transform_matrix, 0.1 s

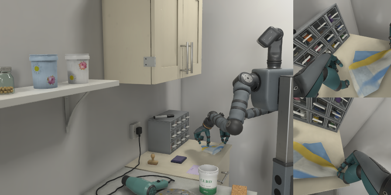R 389 87 26, -3 14 -99, 96 29 1, 0, tips 16 34 124, 19 47 124, 6 45 62, -10 43 56, -22 42 51. L 306 283 61, 4 -14 -99, -93 -36 2, 30, tips 15 -15 125, 15 -78 125, 7 -43 74, -10 -40 66, -22 -39 60. Camera -1285 1165 621, 94 -30 -15, -31 -95 -1
right matrix: -0.286 0.958 -0.030 0.389 0.948 0.288 0.137 0.087 0.140 0.011 -0.990 0.026; gripper: 0.000; thumb: 0.016 0.034 0.124; index: 0.019 0.047 0.124; middle: 0.006 0.045 0.062; ring: -0.010 0.043 0.056; little: -0.022 0.042 0.051
left matrix: 0.361 -0.932 0.035 0.306 -0.921 -0.363 -0.144 0.283 0.147 0.020 -0.989 0.061; gripper: 0.030; thumb: 0.015 -0.015 0.125; index: 0.015 -0.078 0.125; middle: 0.007 -0.043 0.074; ring: -0.010 -0.040 0.066; little: -0.022 -0.039 0.060

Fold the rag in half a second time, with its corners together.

right matrix: -0.286 0.958 -0.030 0.389 0.948 0.288 0.137 0.087 0.140 0.011 -0.990 0.025; thumb: 0.016 0.043 0.121; index: 0.019 0.038 0.121
left matrix: 0.351 -0.935 0.052 0.314 -0.921 -0.354 -0.163 0.269 0.171 0.010 -0.985 0.046; gripper: 0.031; index: 0.014 -0.079 0.125; middle: 0.007 -0.043 0.073; ring: -0.010 -0.040 0.065; little: -0.021 -0.039 0.060
